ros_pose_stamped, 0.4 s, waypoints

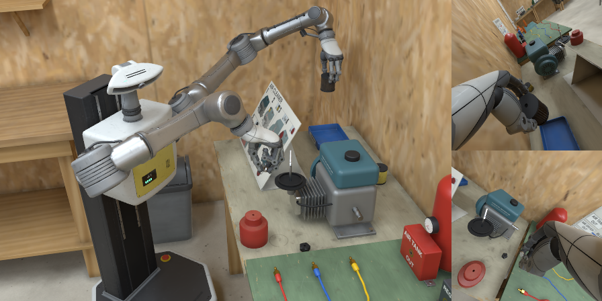R 603 -64 328, 0 0 -100, 78 63 0, 7, tips 16 36 134, 26 59 136, 6 60 135, -11 46 60. L 502 663 316, 0 -1 -100, -76 65 -1, 49, tips 13 -16 134, 26 -82 135, 7 -81 135, -11 -47 60. Base. Camera 1143 -1070 1045, -48 72 -50, 85 53 -5
right_pose: {position: {x: 0.6026, y: -0.0641, z: 0.3278}, orientation: {x: 0.433, y: 0.901, z: -0.001, w: 0.000}}
right_gripper: {position: 0.0072}
right_thumb: {thumb_x: 0.0162, thumb_y: 0.0363, thumb_z: 0.1342}
right_index: {index_x: 0.0258, index_y: 0.0593, index_z: 0.1356}
right_middle: {middle_x: 0.0061, middle_y: 0.0601, middle_z: 0.1351}
right_ring: {ring_x: -0.0108, ring_y: 0.0464, ring_z: 0.0599}
left_pose: {position: {x: 0.5024, y: 0.6630, z: 0.3156}, orientation: {x: 0.418, y: -0.908, z: 0.007, w: 0.003}}
left_gripper: {position: 0.0494}
left_thumb: {thumb_x: 0.0129, thumb_y: -0.0161, thumb_z: 0.1339}
left_index: {index_x: 0.0258, index_y: -0.0818, index_z: 0.1353}
left_middle: {middle_x: 0.0066, middle_y: -0.0814, middle_z: 0.1352}
left_ring: {ring_x: -0.0110, ring_y: -0.0466, ring_z: 0.0599}
base: {forward: 0.0000, left: 0.0000, turn_left: 0.000}

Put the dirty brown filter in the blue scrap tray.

right_pose: {position: {x: 0.6025, y: -0.0642, z: 0.3280}, orientation: {x: 0.433, y: 0.901, z: -0.001, w: 0.000}}
right_gripper: {position: 0.0000}
right_thumb: {thumb_x: 0.0122, thumb_y: 0.0472, thumb_z: 0.1313}
right_index: {index_x: 0.0245, index_y: 0.0536, index_z: 0.1336}
right_middle: {middle_x: 0.0066, middle_y: 0.0554, middle_z: 0.1332}
right_ring: {ring_x: -0.0107, ring_y: 0.0462, ring_z: 0.0601}
left_pose: {position: {x: 0.5024, y: 0.6662, z: 0.1524}, orientation: {x: 0.419, y: -0.908, z: 0.000, w: 0.001}}
left_gripper: {position: 0.0343}
left_thumb: {thumb_x: 0.0129, thumb_y: -0.0351, thumb_z: 0.1309}
left_index: {index_x: 0.0248, index_y: -0.0723, index_z: 0.1343}
left_middle: {middle_x: 0.0070, middle_y: -0.0735, middle_z: 0.1332}
left_ring: {ring_x: -0.0109, ring_y: -0.0458, ring_z: 0.0606}
base: {forward: 0.0000, left: -0.0001, turn_left: 0.000}
